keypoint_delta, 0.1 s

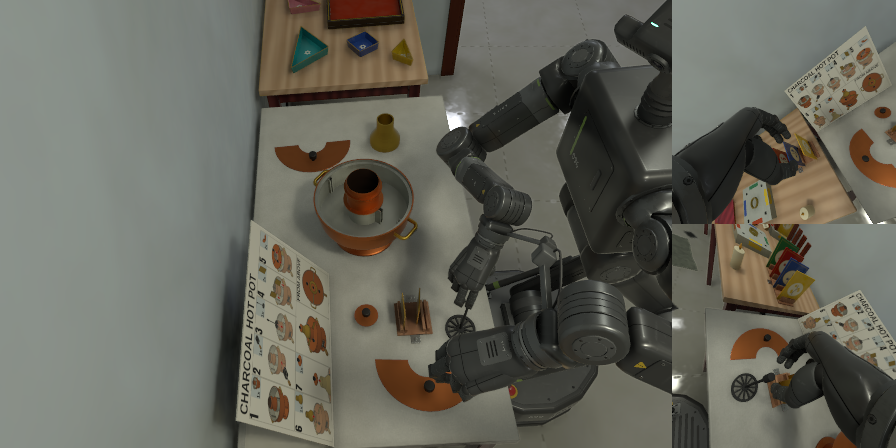R 233 1018 504, 0 100 0, -62 0 -79, 31, tips 15 24 124, 24 70 125, 6 70 125, -10 40 66, -21 39 60. L 142 731 240, 0 100 1, 100 0 3, 36, tips 15 -21 124, 24 -72 126, 6 -73 125, -10 -40 65, -21 -39 59. Base. Camera 1932, -5 82 57, 100 6 0

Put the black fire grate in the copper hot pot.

R500503500503500503497500496t500500500i500500500m500501500l500500500 L500500500496500500505500500t500500500i500500500m500500500r500500499l500500500
